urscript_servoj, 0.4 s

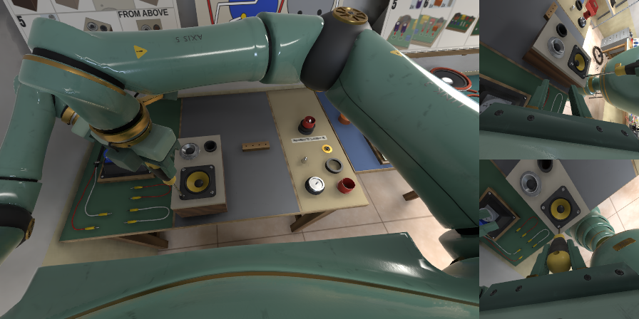R joints 97 -12 -86 93 -127 116 91, 306 137 278, 0 0 -100, -40 -92 0, 31. L joints 38 38 -14 83 150 -144 -164, 445 267 186, -25 -70 -67, -83 -20 52, 40. Torso joints 359. Base. Head -5 59. Camera 126 -5 597, 51 -4 -86, -9 -100 0
servoj([1.6942, -0.2152, -1.4936, 1.6305, -2.2175, 2.0189, 1.5855]) # right
rq_move(182) # right
servoj([0.6652, 0.6594, -0.2473, 1.4418, 2.6126, -2.5131, -2.8585]) # left
rq_move(163) # left
set_torso([0.359])
set_base([0.000, 0.000, 0.0000])
set_head([-0.0852, 1.0363])

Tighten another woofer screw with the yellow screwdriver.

servoj([1.8061, -0.2224, -1.5792, 1.6184, -2.0363, 1.8570, 0.6812]) # right
rq_move(253) # right
set_base([0.000, 0.000, 0.0001])
